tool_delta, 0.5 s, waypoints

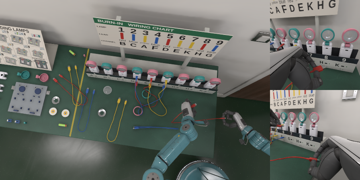R 525 1275 151, -66 72 19, 1 -25 97, 0, tips 17 35 106, 19 54 108, 7 44 68. L 333 1203 206, 53 81 27, 46 0 -89, 4, tips 18 -33 106, 18 -60 109, 6 -44 68. Base. Camera 1357, 1 97 24, 100 -1 0

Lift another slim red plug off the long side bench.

R499557439463509464500t501503498i501496498m500500498 L481479566536494454496t501497498i501506497m500500497 B500500500
